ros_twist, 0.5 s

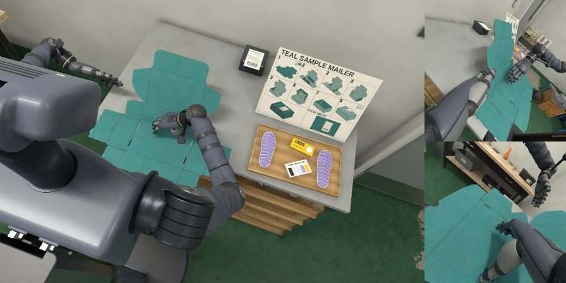R 445 -17 857, -1 0 -100, -3 100 0, 96, tips 15 -12 123, 21 106 124, 4 107 126, -13 107 122, -28 101 104. L 470 292 956, -69 -58 -45, -71 65 25, 29, tips 55 -104 74, 27 -143 96, 4 -153 102, -18 -145 97, -40 -122 86. Base. Camera -39 -268 1856, 46 7 -88, 32 -94 10

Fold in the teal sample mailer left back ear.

right_twist: {linear: {x: -0.001, y: 0.000, z: -0.061}, angular: {x: 0.00, y: 0.00, z: 0.00}}
right_gripper: {position: 0.096}
right_thumb: {thumb_x: 0.000, thumb_y: 0.000, thumb_z: 0.000}
right_index: {index_x: 0.000, index_y: 0.000, index_z: 0.000}
right_middle: {middle_x: 0.000, middle_y: 0.000, middle_z: 0.000}
right_ring: {ring_x: 0.000, ring_y: 0.000, ring_z: 0.000}
right_little: {little_x: 0.000, little_y: 0.000, little_z: 0.000}
left_twist: {linear: {x: -0.004, y: -0.028, z: -0.113}, angular: {x: 0.08, y: -0.16, z: -0.13}}
left_gripper: {position: 0.029}
left_thumb: {thumb_x: 0.000, thumb_y: 0.000, thumb_z: 0.000}
left_index: {index_x: 0.000, index_y: 0.000, index_z: 0.000}
left_middle: {middle_x: 0.000, middle_y: 0.000, middle_z: 0.000}
left_ring: {ring_x: 0.000, ring_y: 0.000, ring_z: 0.000}
left_little: {little_x: 0.000, little_y: 0.000, little_z: 0.000}
cmd_vel: {linear: {x: 0.000, y: 0.000}, angular: {z: 0.000}}
